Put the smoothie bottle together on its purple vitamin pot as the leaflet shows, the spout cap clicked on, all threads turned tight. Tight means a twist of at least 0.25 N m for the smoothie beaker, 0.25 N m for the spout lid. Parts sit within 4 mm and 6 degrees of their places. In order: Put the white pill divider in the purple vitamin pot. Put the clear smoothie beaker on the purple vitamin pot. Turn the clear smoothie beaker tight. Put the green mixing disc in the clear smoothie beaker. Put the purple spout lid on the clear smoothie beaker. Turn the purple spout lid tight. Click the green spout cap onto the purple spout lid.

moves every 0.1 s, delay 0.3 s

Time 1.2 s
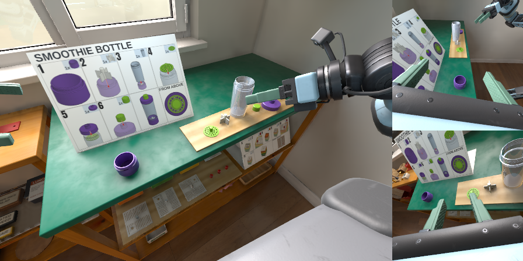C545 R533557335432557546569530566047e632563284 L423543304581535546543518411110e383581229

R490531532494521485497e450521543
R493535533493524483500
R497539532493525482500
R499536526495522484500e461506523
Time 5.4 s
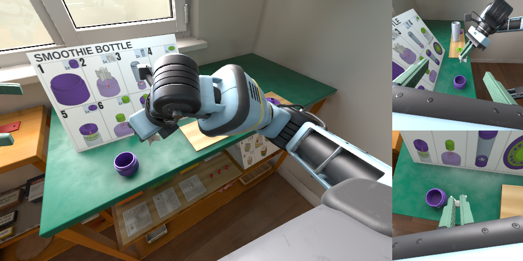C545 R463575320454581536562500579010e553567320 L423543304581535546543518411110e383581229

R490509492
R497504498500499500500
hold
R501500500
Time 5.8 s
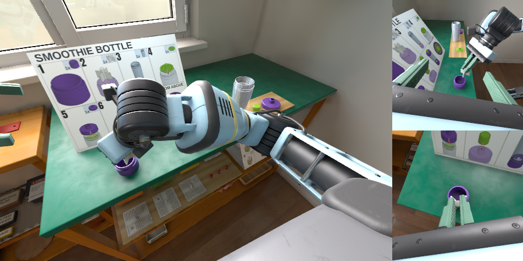C545 R453580312451581532554500584010e545570318 L423543304581535546543518411110e383582229

R500500501
R493502505
R486505509
R487508508
R491509505
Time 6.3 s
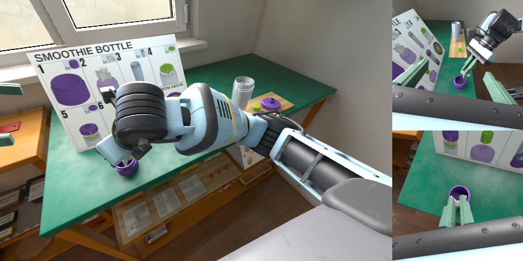C545 R453580312450581531554500584010e545570317 L423543304581535546543518411110e383582229

R496510502
R499510501
R500511501
R500514500
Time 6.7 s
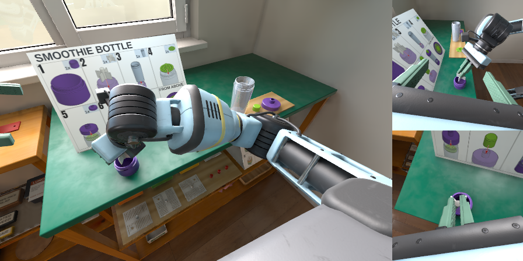C545 R448584315451581531554500584010e543571316 L423543304581535546543518411110e383582229

R500516500
R500516500
R500514500
R500513500
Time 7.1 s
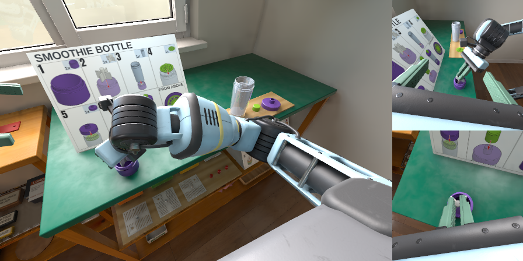C545 R448589315451581531554500584010e544574316 L423543304581535546543518411110e383582229

R500508500
hold
hold
R500500500500500500510
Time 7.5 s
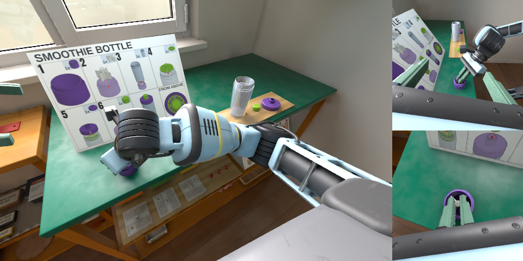C545 R448595315451581532554500584010e546577315 L423543304581535546543518411110e383582229

R500500500500500500508
hold
hold
hold
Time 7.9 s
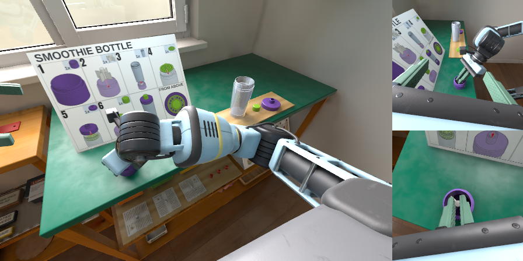C545 R448595315450581532554500584018e546577315 L423543304581535546543518411110e383582229

hold
R502489499
R504478499499499499511
R510471501497497496500
R517472505495496492520
R529474514494495490500
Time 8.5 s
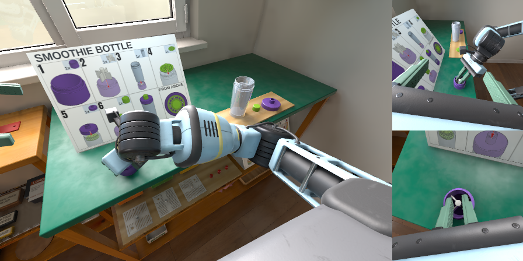C545 R448592315451581531554500584018e545575316 L423543304581535546543518411110e383582229

R539476521494493488514 L501502500500499500496
R546479526494493488500e528475512 L506509499499495501500
R548480527494493488513e534467512 L511518497498489501491
R549480528495493488500e538458511 L517529495498484501500
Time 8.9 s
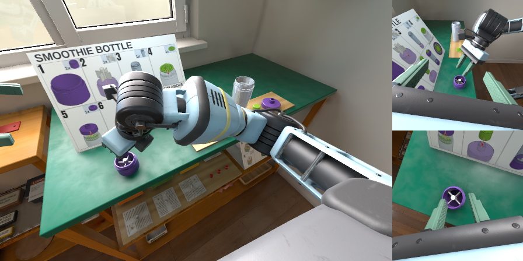C545 R458581319459588522548500588050e550565320 L423543304581535546543518411110e383582229

R548480528496493489512e537457507 L521536493498480501492
R548481529496493489500e535458502 L524543494497477500500
R548480531496492488513e529461499 L524546495496477499500e516530468
R548480532497492489500e525463497 L523549497495478498500e522533474
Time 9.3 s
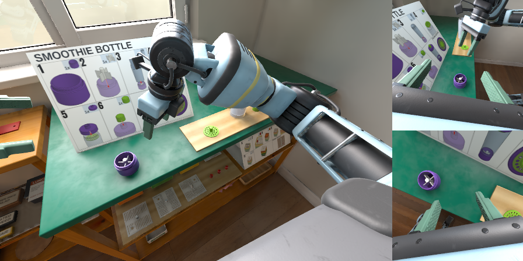C545 R478572330473596511538500592076e565549324 L428552302571538559558516420094e384591218

R547482532499492489505e523465495 L521550500495479497500
R547482533500492491500e521467493 L517545504497483495500
R547486534500492493500e521474492 L513541507498489494497
R547489536501492495500e521482492 L509532509498494494500
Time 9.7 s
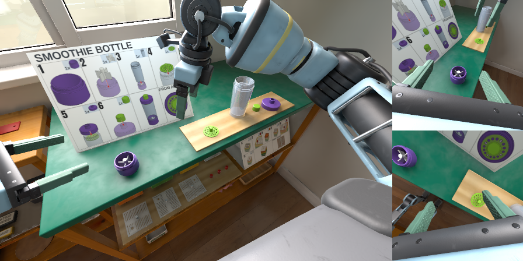C545 R499563344488599504527499596100e577533323 L439572300548542577582511443092e394605206

R546491537502492496500e517490494 L506522509498497495500
R546493537501492497500e516496494 L504512506
R545495535500491499500
R540500531500491499500
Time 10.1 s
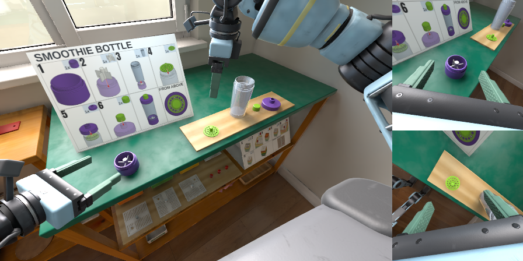C545 R519558359497600504515497599100e585525320 L444588303540541582590502456089e404613201

R532505525499492499500
R522511517498493499500
R513514510498495499500
R506510504498497499500
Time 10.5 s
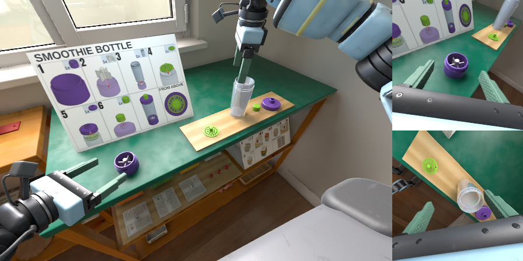C545 R537557373499600503502497600100e589525319 L444590304540541582590500456089e405614201

hold
R499500500
hold
R500502500501500500495 L500502501
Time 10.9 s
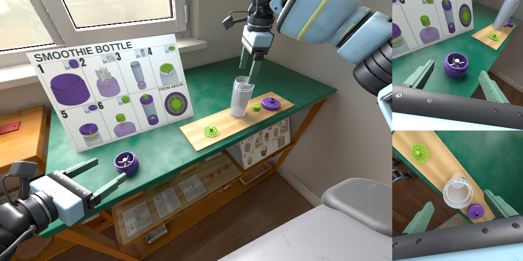C545 R542561376499600499495501600100e589527319 L444590304540541582590500456089e405614201

R500508500 L503509506
R501516500500501500490 L506516512500500499495
R501522500 L508522517
R501523500500500499497 L509523520500500500489
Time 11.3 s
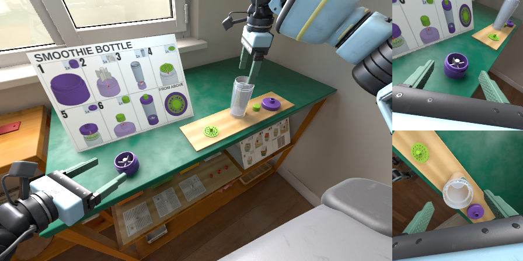C545 R542562377500600500495500600095e590528319 L444590305540541582590500456089e406614201

R500520500 L509518519
R500515500 L507512516
R500509500 L504506509
L502502503
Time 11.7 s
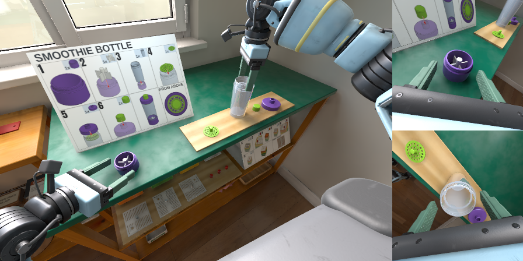C545 R542570376501600500496500600086e591532319 L448599312540541582590500456078e411616204

hold
hold
R499500500500500501460 L500500500500499500460
R500500500500500501460 L500500500500500500460
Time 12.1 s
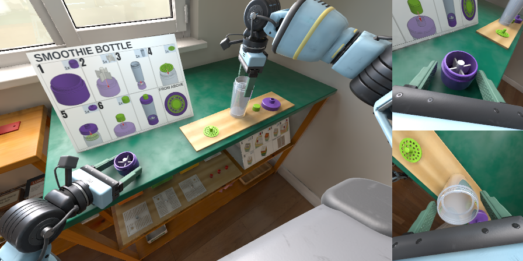C545 R542574376501600500496500600086e592533319 L450602315540541582590500456078e412617205

R500500500500500500460 L500500500500500500460
R500500500500500500490 L500500500500500500460
R500500500500500500490 L500500500500500500490
R500500500500500500490 L500500500500500500490
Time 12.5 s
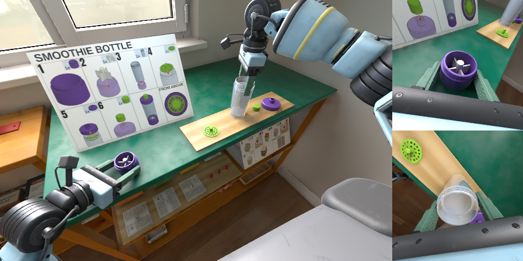C545 R542574376500600500496500600070e592533319 L450602315540541582590500456061e412617205

L500500500500500500490
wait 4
R500489500500498500500
R498480499500494500500
R491477496501487500500
R484481491501479500500
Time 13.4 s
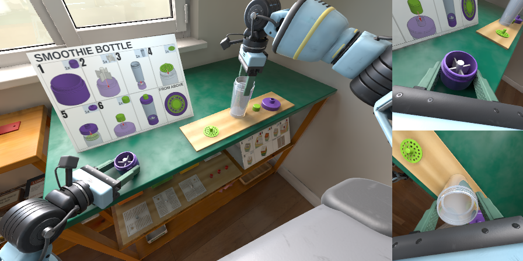C545 R542572376500600500495500600070e592532319 L450602315540541582590500456061e412617205

R471487484502472500500
R459492477502468500500
R452495472501466500500e482494504
R450494469501466501500
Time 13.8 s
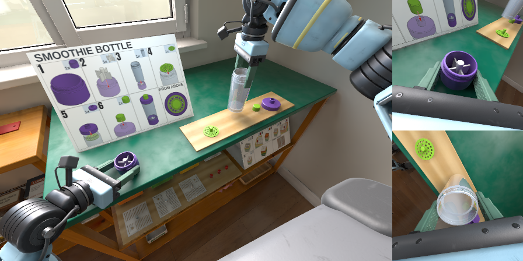C545 R535564373499600502467498594070e589529320 L450602315540541582590500456061e412617205

R450492468501465502500
R450490467501465502500
R450492467501466502500
R450493466501466502500
